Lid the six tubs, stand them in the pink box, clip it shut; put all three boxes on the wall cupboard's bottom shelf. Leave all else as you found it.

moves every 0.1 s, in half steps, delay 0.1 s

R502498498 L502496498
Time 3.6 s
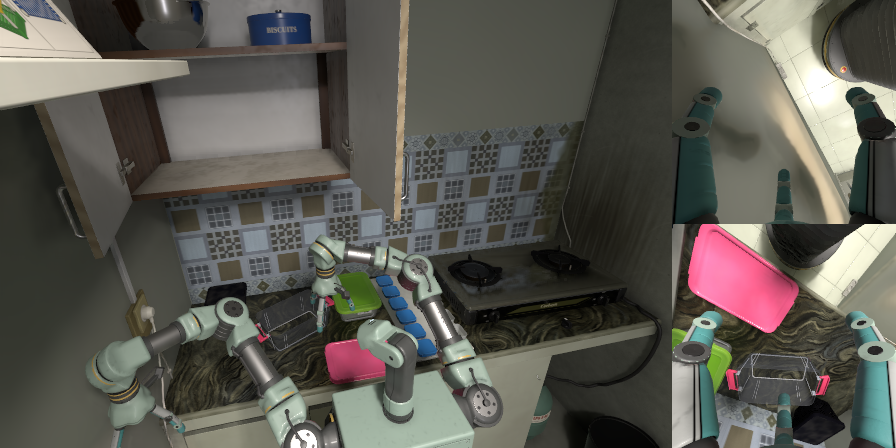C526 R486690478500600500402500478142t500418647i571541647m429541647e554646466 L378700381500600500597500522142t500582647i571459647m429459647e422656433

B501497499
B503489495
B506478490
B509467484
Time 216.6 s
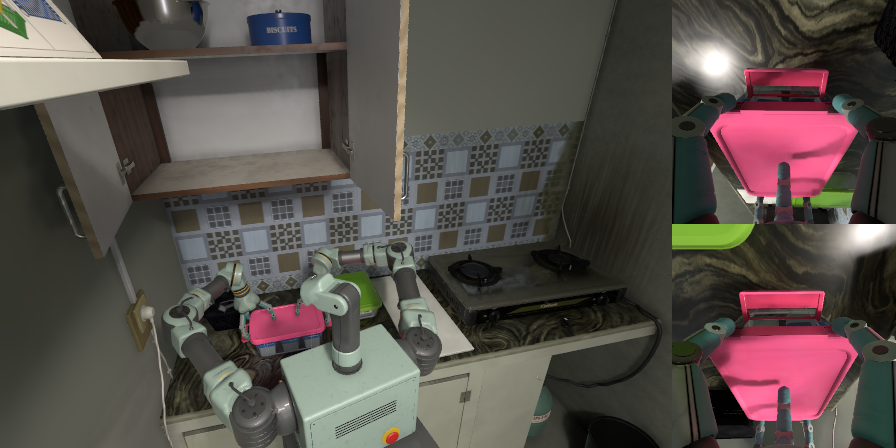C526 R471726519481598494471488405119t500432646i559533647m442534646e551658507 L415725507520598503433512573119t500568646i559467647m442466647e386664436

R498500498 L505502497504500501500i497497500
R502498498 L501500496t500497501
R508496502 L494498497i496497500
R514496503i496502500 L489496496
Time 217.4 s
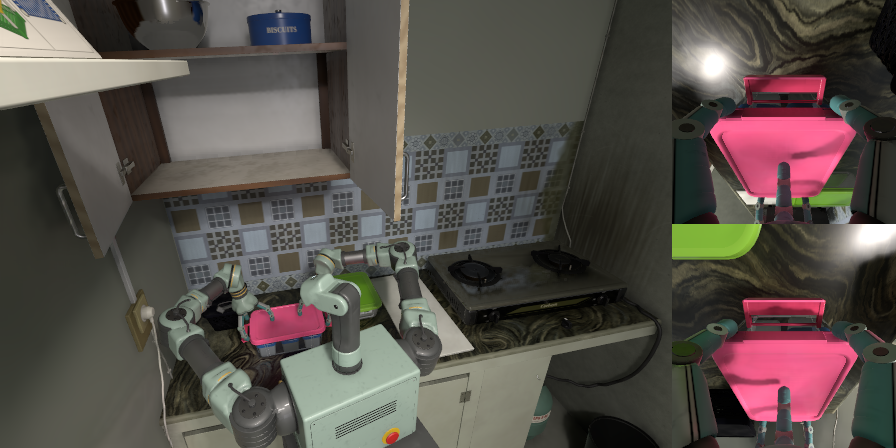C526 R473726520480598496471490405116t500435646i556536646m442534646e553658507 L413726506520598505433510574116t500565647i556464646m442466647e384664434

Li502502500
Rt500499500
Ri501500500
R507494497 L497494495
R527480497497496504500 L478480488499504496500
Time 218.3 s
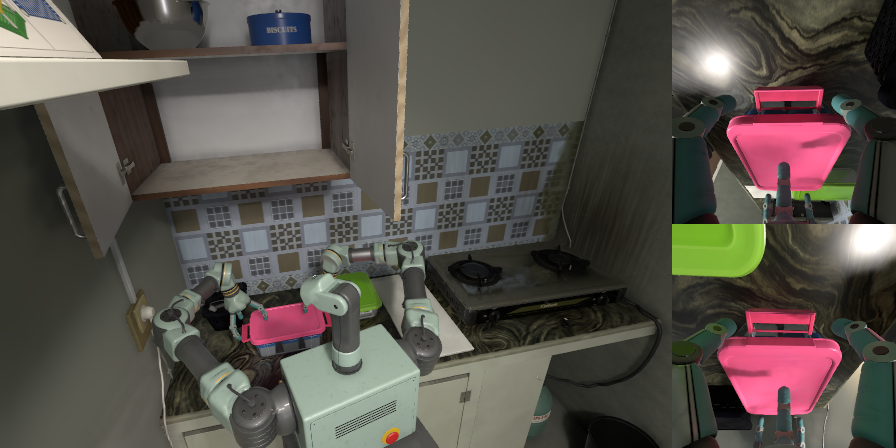C526 R479722519477597492477486404118t500433646i558534647m442534646e560657507 L407722503524597503437514577118t500567647i557466646m442466647e382662432

R549496467481464523500 L471496450491536472500
R547498466479462522500 L473498450491538472500
R548500465479462522500 L474500448492538470500
R545500466479462524500 L474500448492538470500
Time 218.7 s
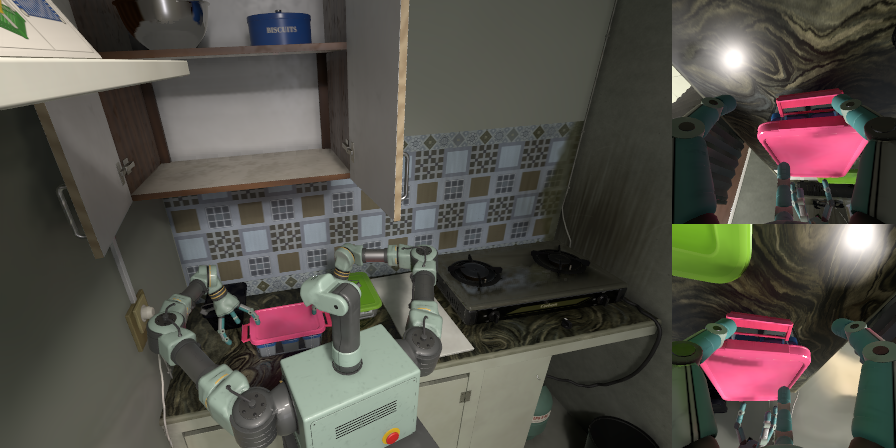C526 R486721515469592477497475403118t500433646i558534647m442534646e571661505 L403721495538592493455525586118t500567647i557466646m442466647e379663429

R543502468481464523500 L477502451494536470500
R534516474486472518500 L483516462494528476500
R522532482491480513500 L489532473497520485500
R511552488 L495550485
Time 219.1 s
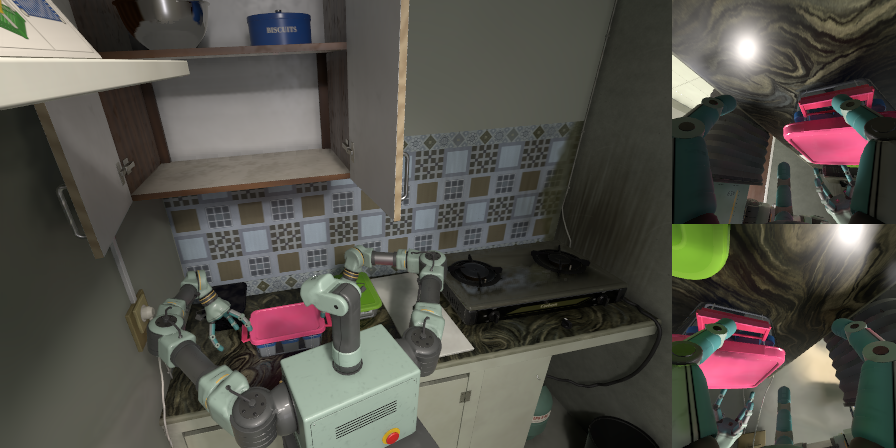C526 R493722510464586463518467407118t500433646i558534647m442534646e578666504 L400722489549586482475533591118t500567647i557466646m442466647e379665428

R502558492 L502558492
R489550492 L513550498
R479532492 L524530501
R481504492 L522504500
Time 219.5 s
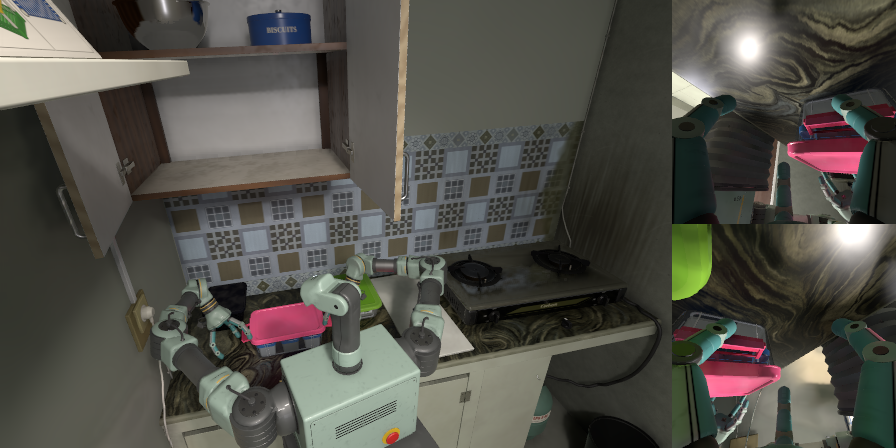C526 R493730509464584460521466408118t500433646i558534647m442534646e579671504 L400730488550584480479534592118t500567647i557466646m442466647e379670429

R489480496 L515480499
R496464497 L505464497
R499456496 L503456496
R495454495500500500500 L507454497
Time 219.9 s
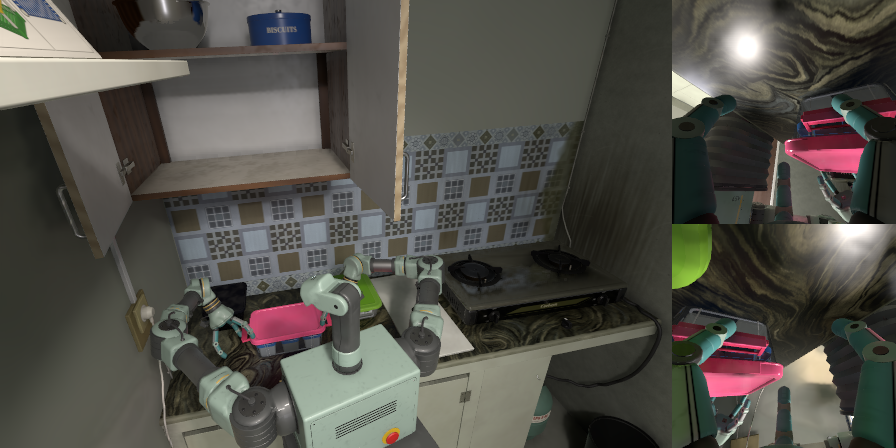C526 R491729508464584460521466408118t500433646i558534647m442534646e577671505 L402729488549585480479534592118t500567647i557466646m442466647e379670429

R489456494 L515458499
R483462493 L520464502
R479470492 L524470503
R475476491 L526478501
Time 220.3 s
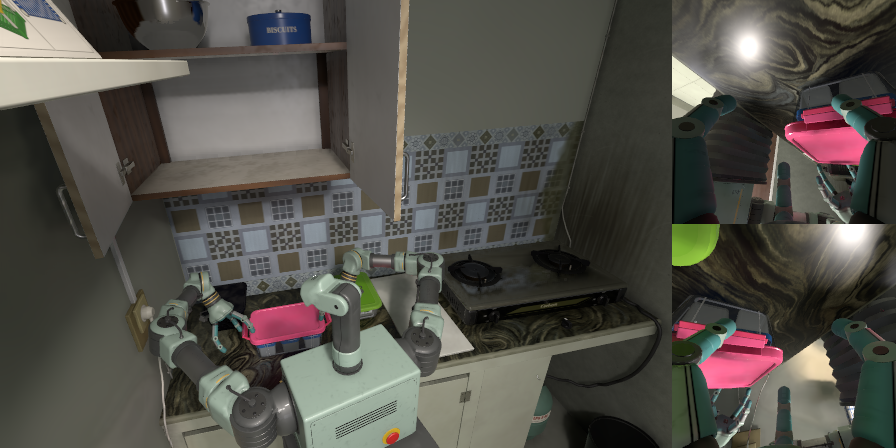C526 R490723508464585461520466408118t500433646i558534647m442534646e577668505 L403722488549585481478534591118t500567647i557466646m442466647e379667429

R475484491 L526484501t500500499
R473486493 L530490502
R473488493 L532490504
R467490490 L536492503
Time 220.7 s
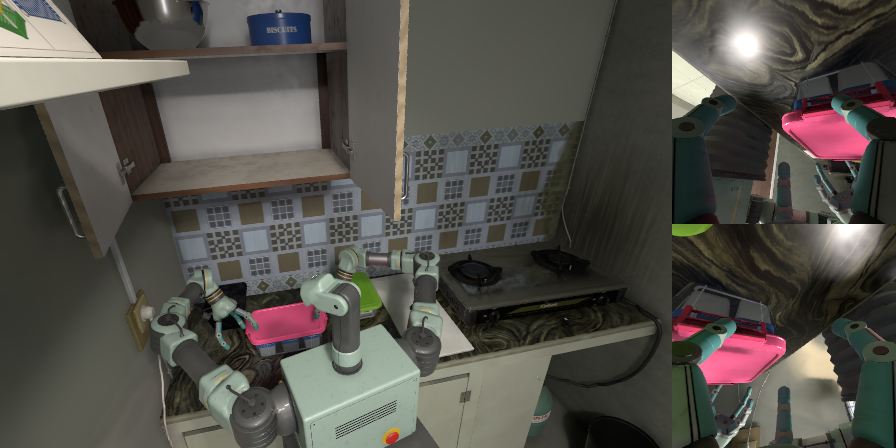C526 R486720507464585460521466408118t500433646i558534647m442534646e574667505 L407720489549585480478534592117t500567646i557466646m442466647e380665430

R463490489 L540490504
R468492488t500501501 L538492503t500500501
R474494489t500502501 L533494500
R491496492t500504502 L519496498t500496502
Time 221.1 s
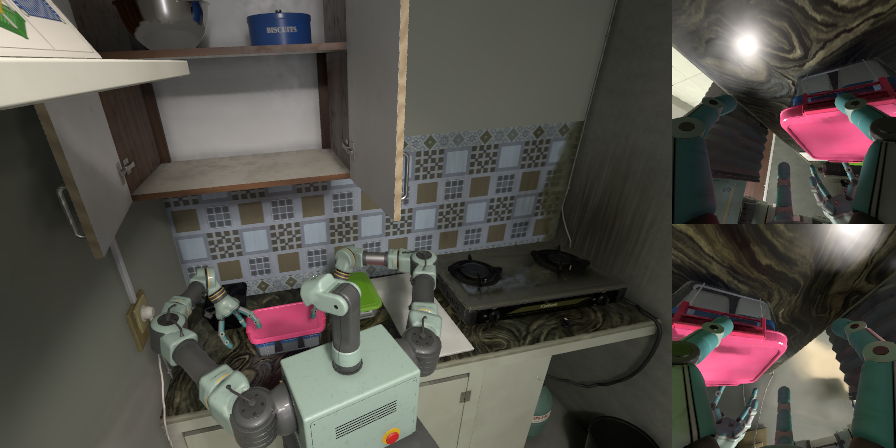C526 R483720507465585462516465408120t500429646i558534647m442534646e571666506 L408720490548586482473534590120t500571645i557466646m442466647e380665430

R507496495t500506502e500500500 L504496493t500494502
R521494498t500507502e513500496 L490494490t500492502
R533490500t500507501e517496495 L478490488t500492502
R536480503 L472480486
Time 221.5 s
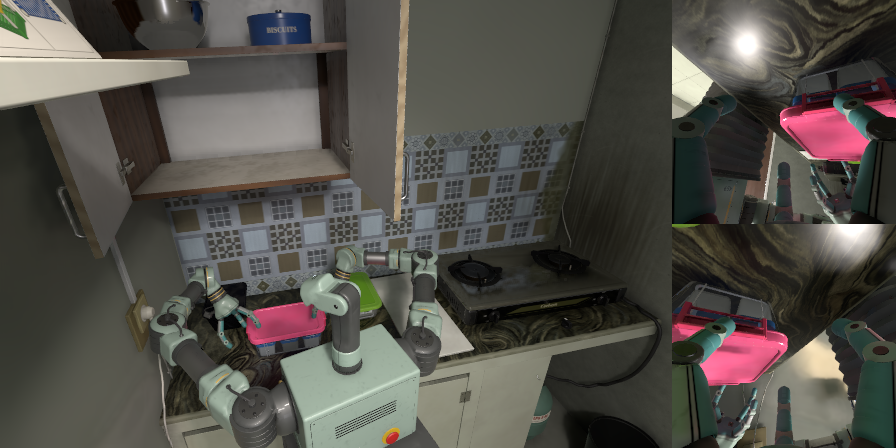C526 R485720507464585461518466408118t500433647i558534647m442534646e572666506 L408719490549585481475534591118t500567647i557466646m442466647e380665430

R533472507502498500500t500499500i503501500m497501500 L469474490502504500500t500500501i503499500m497499500
R509478518508514491500t500495499 L486478509504486511500t500505500
R480486531516530481500m498501500 L506488534507468526500t500505499
R457496543524544472500t500497499 L522496555509454536500t500504499m499499500
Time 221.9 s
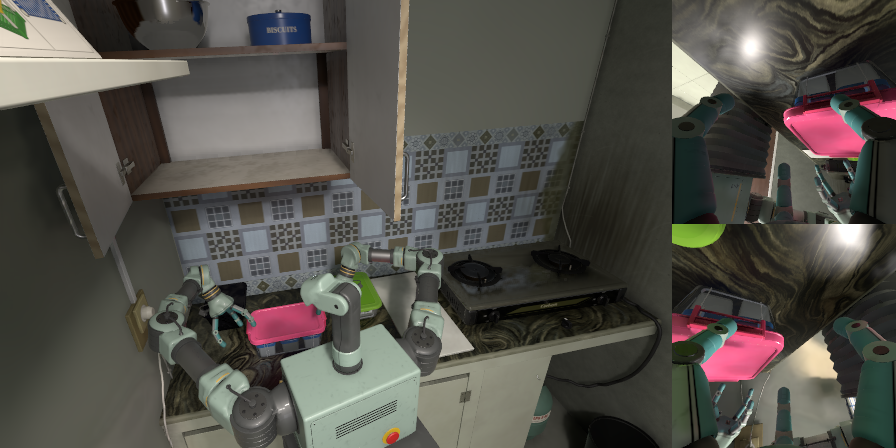C526 R488717509464586463516467407121t500432647i560534647m440534647e576664505 L404716490548586482474533591121t500567648i560466647m440466647e380663429

R444500546529552467500 L530500565512448541500
R446502545529552469500t500499500 L532502563513450539500
R452502539526546472500 L530502557512454535500
R462500529520536480500 L524500543509464528500
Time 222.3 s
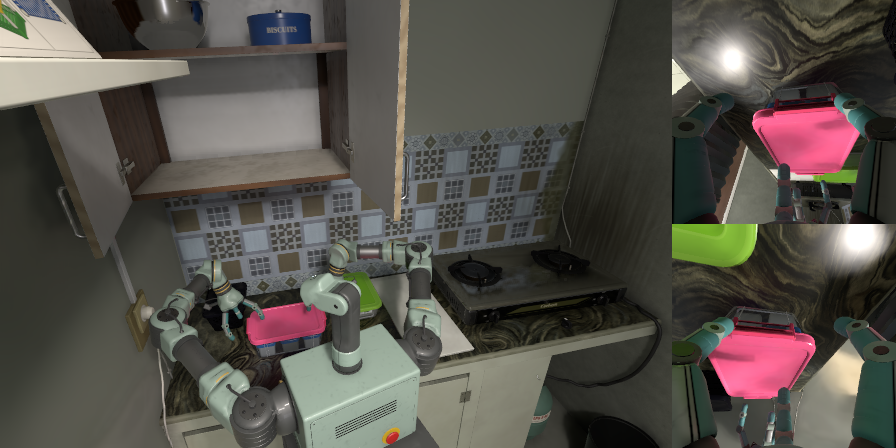C526 R481717517473595484488480403123t500430646i560535647m440535647e566658506 L407717500531595497447520582124t500570647i560465647m439465647e381661430

R471500521515526485500 L518500532508472520500
R484498511510516490500
L507498507
R498498500502504498500 L502498502502496502500
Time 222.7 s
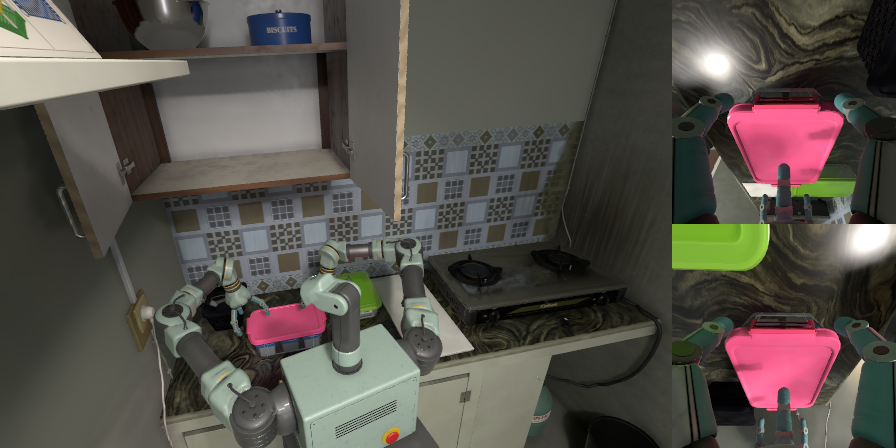C526 R477718520479598495473489404123t500430646i560535647m440535647e558654506 L409718505521598504434511574124t500570647i560465647m439465647e383659433

hold
R500498498
hold
R500500498 L503498496500506500500
R493520495 L503498496508538502500
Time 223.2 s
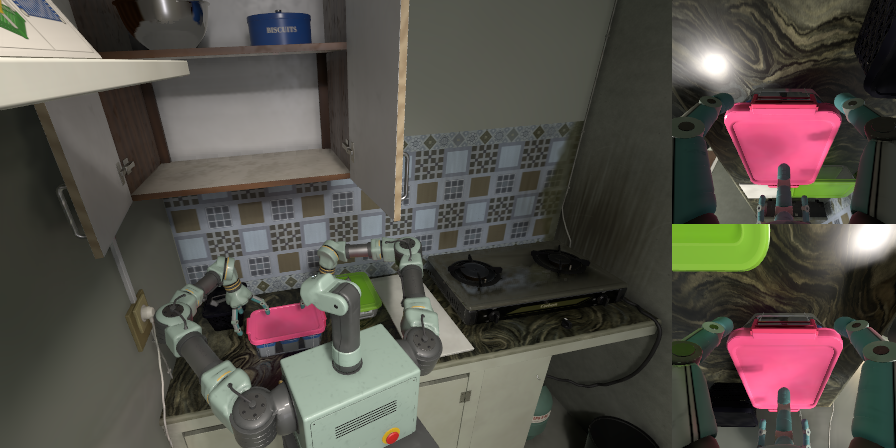C526 R476718521479598495472489405123t500430646i560535647m440535647e557653506 L409718506520598505433510573124t500570647i560465647m439465647e384659433

R485538493 L505500495515576505500
R485538493 L505500497523606507500
L505502497525622507500
L504502499526628505500
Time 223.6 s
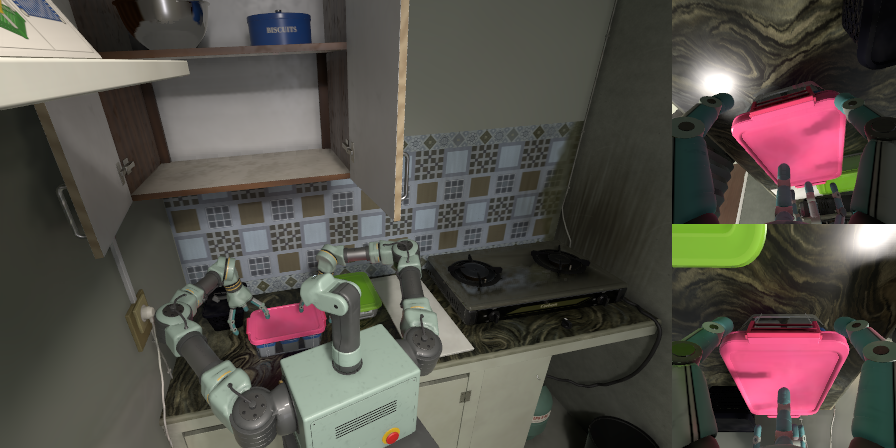C526 R474723520479598495472489405123t500430646i560535647m440535647e555656507 L410718505520598505464503593124t500570647i560465647m439465647e384659433

L505502497527630505500
R501498496 L507502497527630505500
R501498496 L507504497527630505500
L504504499527630505500
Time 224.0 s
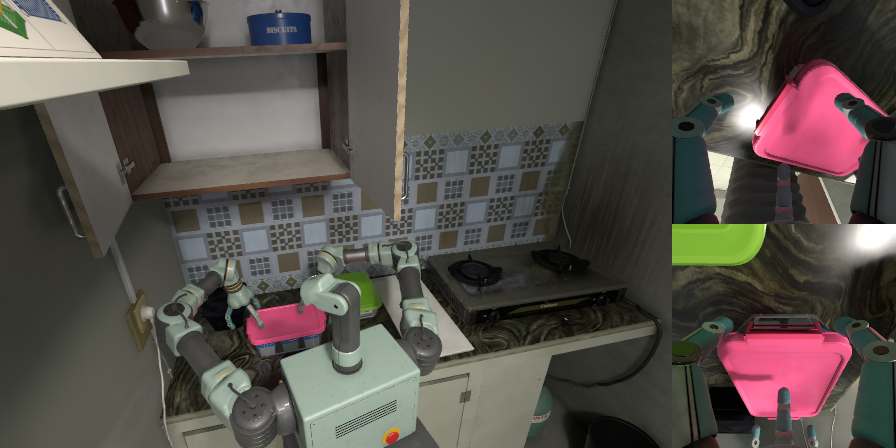C526 R474723520479598495472489405123t500430646i560535647m440535647e555656507 L410719505520598505530489595124t500570647i560466647m439465647e384659433

L504504499527632507500
L504504499527632507500
R500500498 L506506499525626507500
R494506497 L511520498520594504500
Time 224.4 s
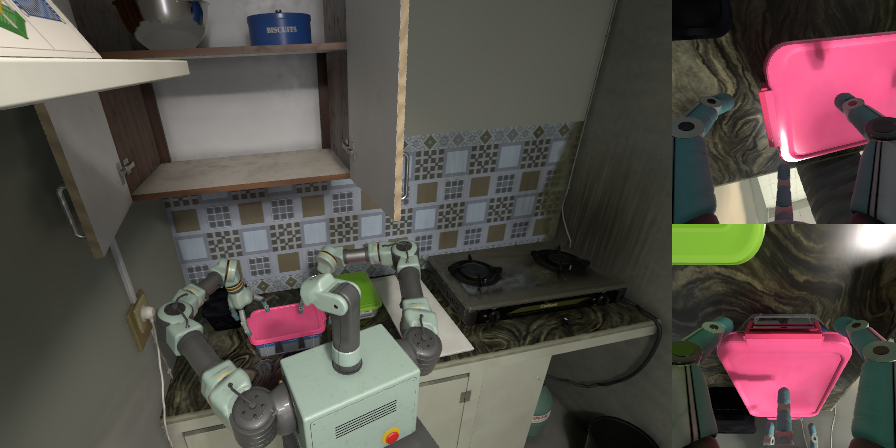C526 R474723520479598495472489405123t500430646i560535647m440535647e555657507 L411720506520598504583481552124t500570647i560466647m439465647e384658433

R487512495 L516536499
R477514491 L524538501
R473510493500498500500 L531526500502504500500
R478504498500482500500 L535512476500484500500
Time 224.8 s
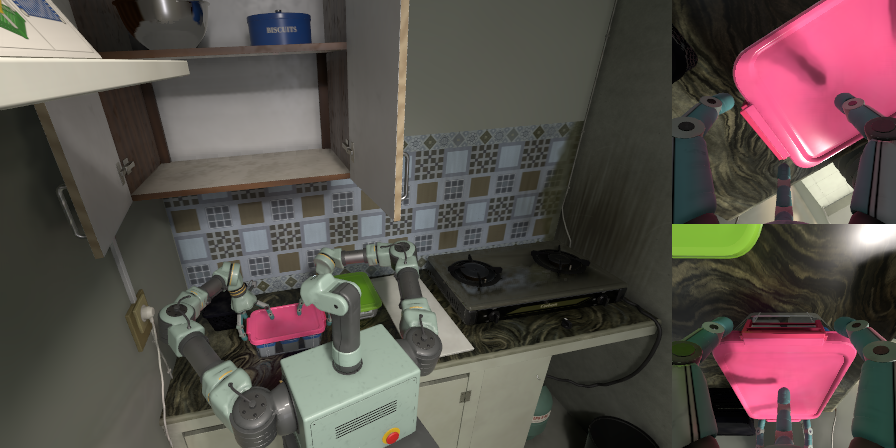C526 R472725519479598495472489405123t500430646i560535647m440535647e553658507 L413725506520598504595479522124t500570647i560466647m439465647e385661434

R484500507500464500500 L537502446500464500500
R489498514500448500500 L538498420500448500500
R486498518500438500500i500501500 L542496408500438498500
R480498519500432500500t500502501 L547496407500434498500m500504500
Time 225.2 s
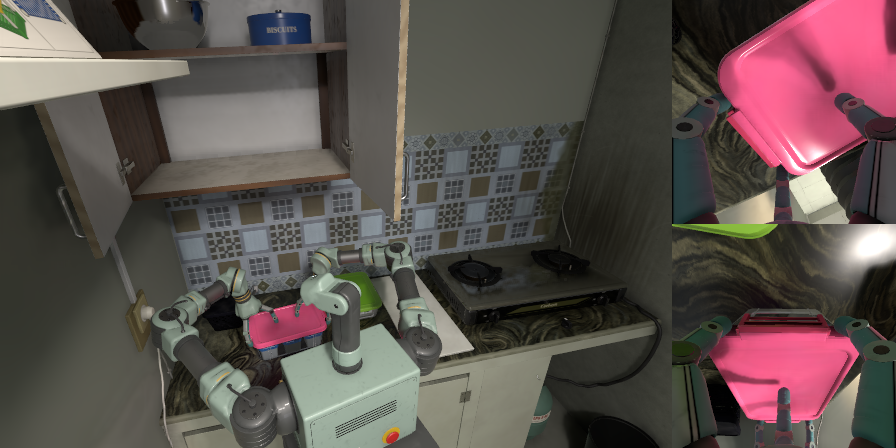C526 R470726521481598492488489401125t500428646i561534647m440535647e549658507 L418726499518598508590480538126t500570647i561463646m439462646e381661431

R476498518500430500500 L552498410500432498500i499503501
R473498515500430500500t500503501 L560498414500432500500m501505500
R469498510500430502500i499502500 L564498415500432500500i499504501
R467498502500430502500t500504501 L569496418500432500500m501505501
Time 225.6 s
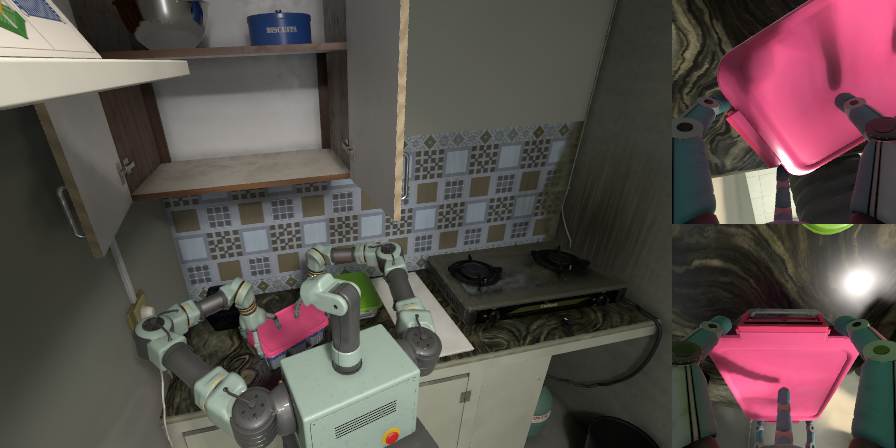C526 R466726524485598486522490403125t500428646i561534647m440535647e542658507 L426726486515598514572480567127t500570647i562463646m439463646e375661422

R462498495500430502500 L573496420500430498500i498505501m501505501
R460498488500430500500t500504500 L578496424500430498500m501505501
R457498481500430500500i498501500 L581498428500430498500i498505501m501506501
R456498473500430500500t500504500 L582496433500432500500
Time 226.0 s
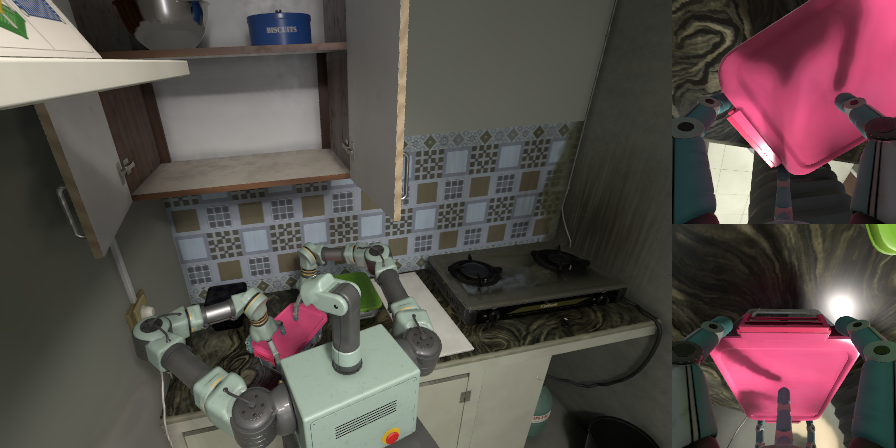C526 R461726524490598482555490417125t500429646i561535646m440535647e532659506 L436726474509598518544480587126t500570647i561464646m439464646e374661422

R456498467498430500500i498501500 L586496437500432500500i498505501
R455498459498430500500t500504501 L587496442502432500500
R456496457498432500500 L585496449502432498500i498504501m502505501
R461496462500440500500 L572498465502442498500i498504501e566500568
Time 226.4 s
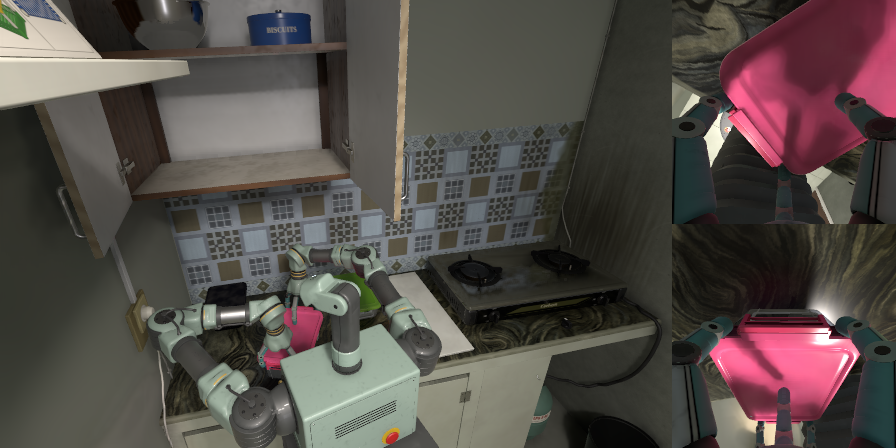C526 R454726521498598480580490441124t500430646i561535646m440535647e521659503 L448726465502598520511480597125t500570647i561465647m438465646e380661430

R467498473500454500500t500504501i498501501 L554498482500454498500
R478498489500470500500 L535498488500472500500m503505501
R487498502i498501501 L519496487500484500500
R493496513i498500500 L510496480i498503500
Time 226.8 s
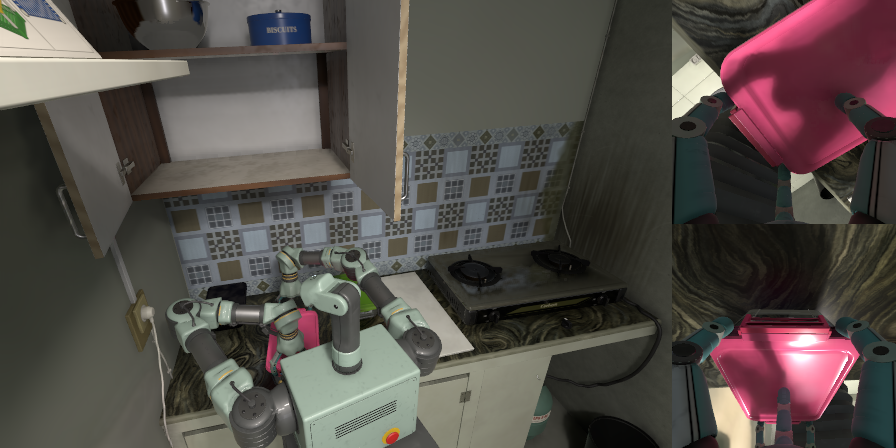C526 R449726518502598480591490461124t500431647i561536647m440535647e512659500 L456726461498598520489480597124t500570647i561466647m439466647e389661439

R498490520i499499500 L505488474
R500466522t500501500i501499499 L505466473i500498500
R500442520t500498500 L505442474i502497500m499497500
R500428512t500497500 L505430483
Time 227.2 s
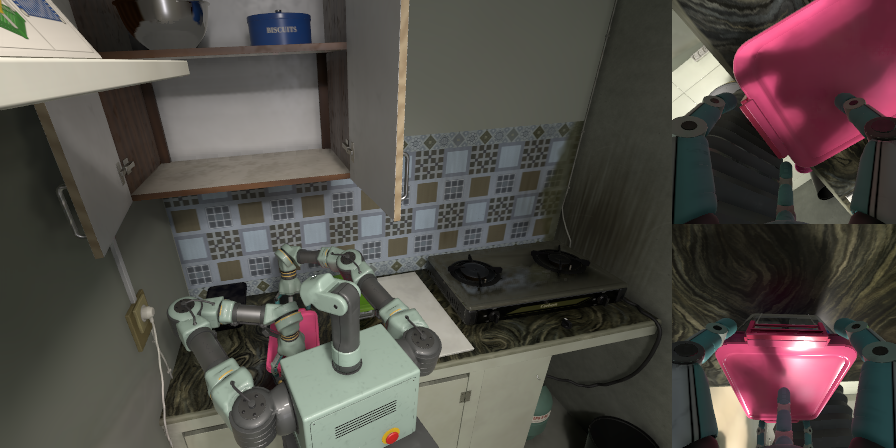C526 R448724521503598479592489463121t500433647i560535647m440535647e508659498 L457724458497598520487479597120t500570647i559467647m441470647e390660440

R501432504i501500500 L505432487i501498499m499496499
R504450499t500498499 L503452494m499498499
hold
L500488498
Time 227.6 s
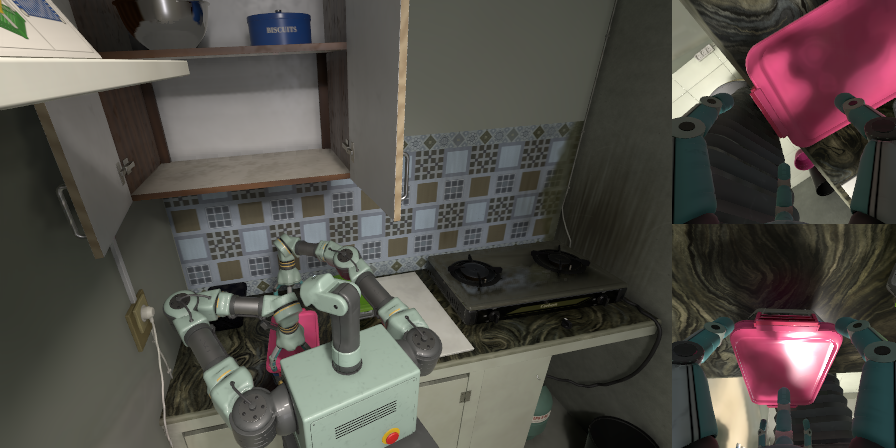C526 R448715522503598480592490463124t500430647i561536646m440535647e506654495 L457715456497598521487479597124t500570647i560465647m440466647e390653438

hold
hold
hold
hold
hold
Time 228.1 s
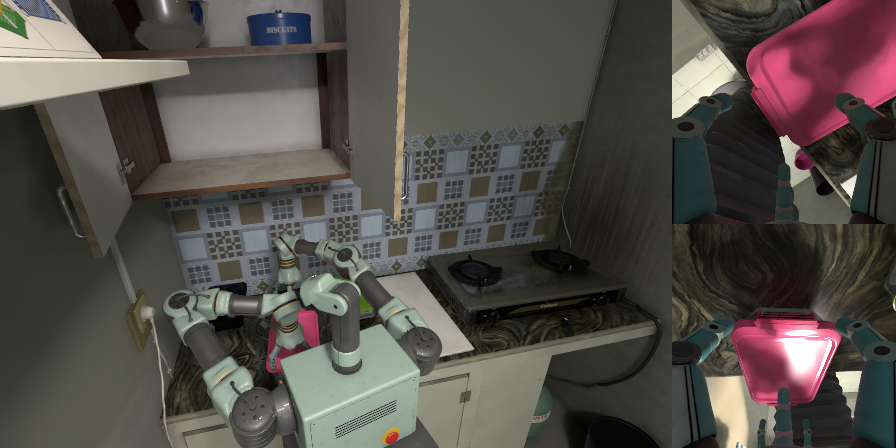C526 R448714522503598480592489463124t500430646i561536646m440535647e506654495 L457714456497598520487479597124t500570647i561465646m439465646e390652437

R505498497
R507498497
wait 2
R505498495
hold
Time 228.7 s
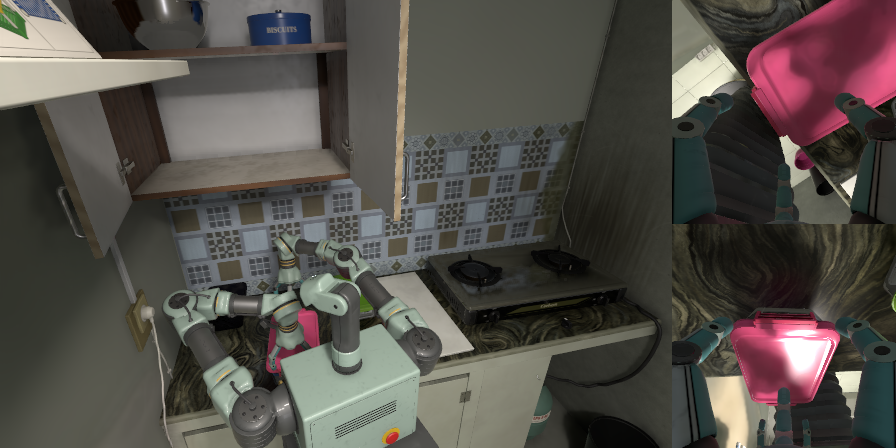C526 R448714522503598480592489463124t500430646i561536646m440535647e506654495 L457714456497598520487480597124t500570647i561465646m439465646e390652437

hold
hold
R503498496 B498497495
B491490481
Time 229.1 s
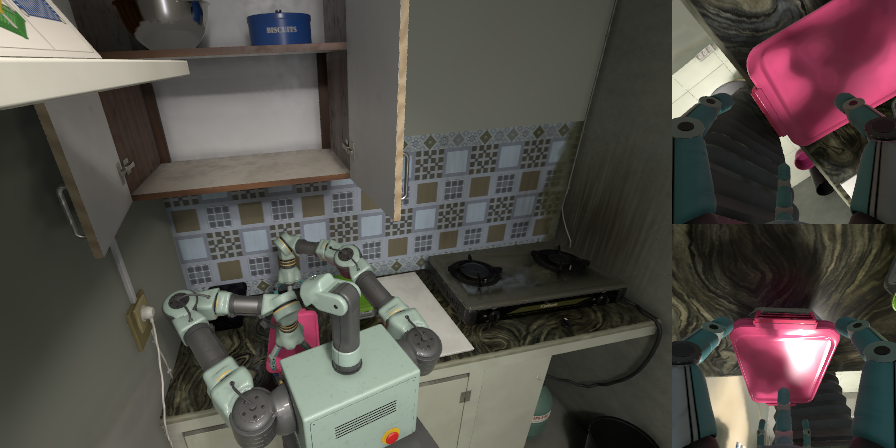C526 R449714522503598480592489463124t500430646i561536646m440535647e507653496 L457714456497598520487480597124t500570647i561465646m439465646e390652437

B482480463
R515494495500500502500 B476474451
B476474451
R513496494 B482480464
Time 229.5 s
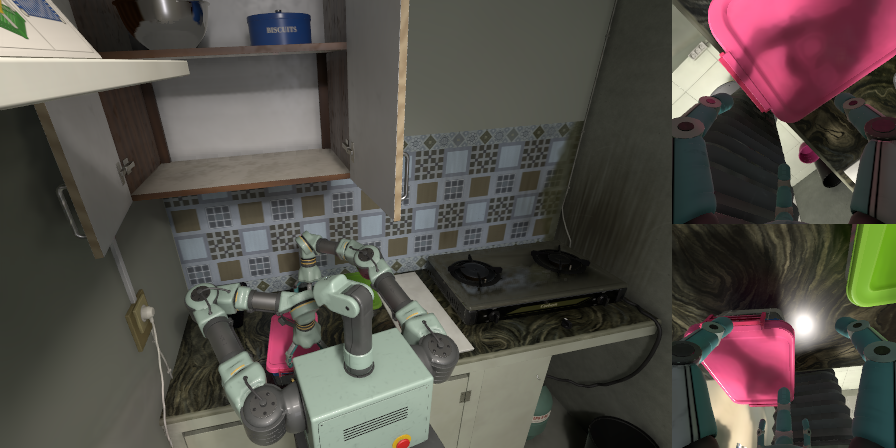C526 R473714524501598479588489454124t500430646i561535646m440535647e525653493 L475714457500598520497480598124t500570647i561465646m439465646e404652445

B492490483
L479502502
hold
hold
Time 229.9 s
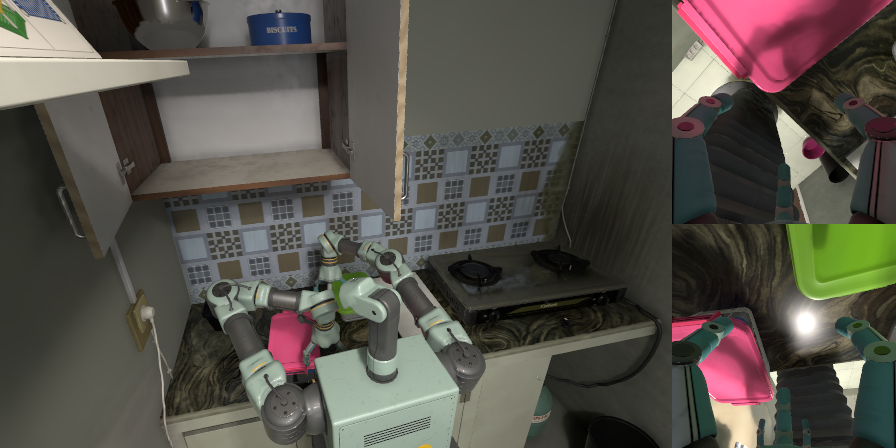C526 R485714523499598479586490450124t500430646i561535646m440535647e537654488 L483714457500598521501479598124t500570647i561465646m439465646e413653448

hold
hold
hold
hold
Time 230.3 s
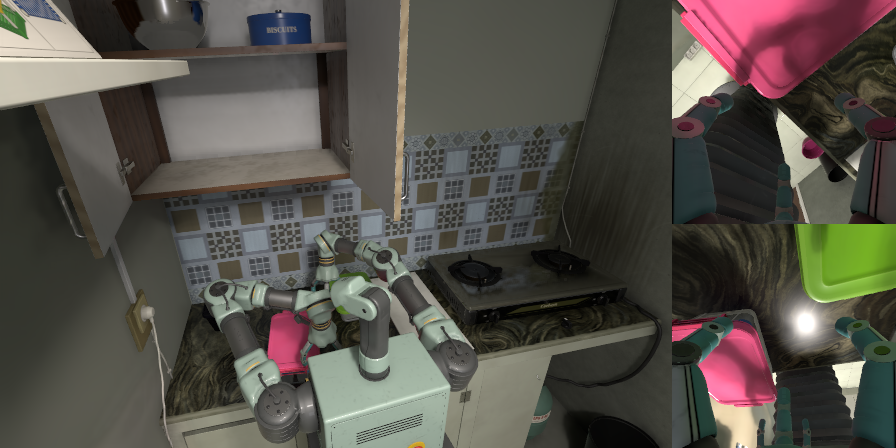C526 R485714524500598479586490450124t500430646i561535646m440535647e538653489 L483714457500598521502479598124t500570647i561465646m439465646e414652449

hold
hold
hold
hold
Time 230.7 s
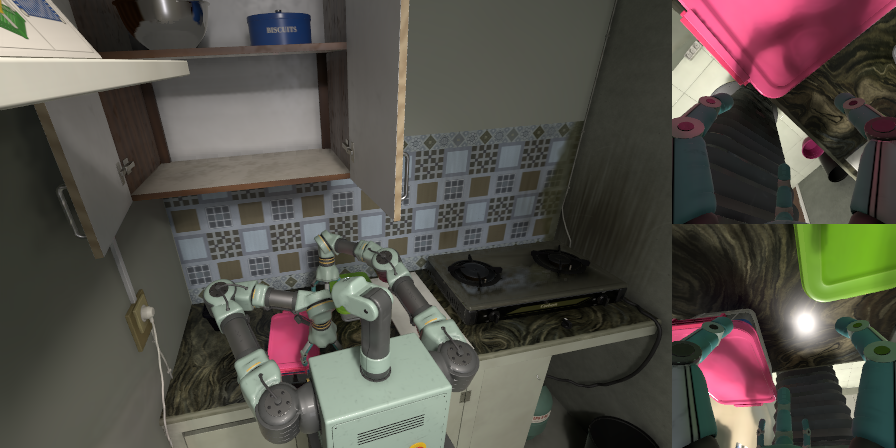C526 R484714524500598479586489450124t500430646i561535646m440535647e537654489 L483714457500598520501480598124t500570647i561465646m439465646e414652449

hold
hold
R503490496e490500498 L502490498e496496499
R501478496e490488498 L500478498e496482499
